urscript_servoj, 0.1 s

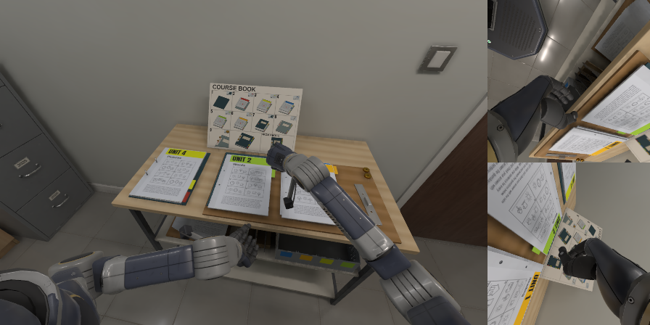R joints 17 51 -59 84 17 -52 -38, 663 -23 134, 78 -27 -56, 33 94 1, 0, tips 50 69 102, 21 67 126, 4 67 125, -13 66 122, -28 68 109. L joints 52 43 -109 124 14 -82 -125, 416 64 39, 89 -32 -32, 31 -8 95, 26, tips 15 -27 124, 21 -68 126, 4 -67 126, -12 -68 122, -28 -70 109. Torso joints 525. Base. Camera 116 16 594, 73 14 -66, 19 -98 0
servoj([0.2960, 0.8925, -1.0265, 1.4663, 0.2892, -0.8989, -0.6552]) # right
rq_move(255) # right
set_thumb([0.050, 0.069, 0.102]) # right
set_index([0.021, 0.067, 0.126]) # right
set_middle([0.004, 0.067, 0.125]) # right
set_ring([-0.013, 0.066, 0.122]) # right
set_little([-0.028, 0.068, 0.109]) # right
servoj([0.9095, 0.7548, -1.8992, 2.1669, 0.2517, -1.4248, -2.1865]) # left
rq_move(187) # left
set_thumb([0.015, -0.027, 0.124]) # left
set_index([0.021, -0.068, 0.126]) # left
set_middle([0.004, -0.067, 0.126]) # left
set_ring([-0.012, -0.068, 0.122]) # left
set_little([-0.028, -0.070, 0.109]) # left
set_torso([0.525])
set_base([0.000, 0.000, 0.0000])

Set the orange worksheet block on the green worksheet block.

servoj([0.2601, 0.8433, -0.8942, 1.3743, 0.1941, -0.8054, -0.4478]) # right
set_thumb([0.052, 0.070, 0.101]) # right
set_index([0.021, 0.067, 0.125]) # right
servoj([0.7783, 0.6982, -1.8649, 2.1364, 0.1724, -1.4822, -2.1370]) # left
rq_move(186) # left
set_index([0.021, -0.068, 0.125]) # left
set_middle([0.004, -0.068, 0.126]) # left
set_ring([-0.012, -0.069, 0.122]) # left
set_little([-0.027, -0.069, 0.109]) # left
